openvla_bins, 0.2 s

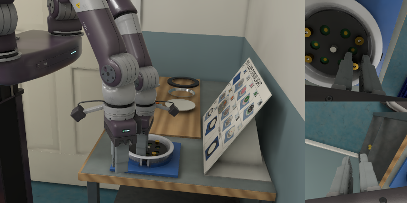R -75 144 776, -3 93 36, -36 -35 87, 17. L -32 145 1020, -4 93 37, -16 36 -92, 17. Base. Camera 553, 4 -93 -36

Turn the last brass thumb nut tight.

128 128 128 128 128 128 46 128 127 131 132 45 96 45 128 128 128
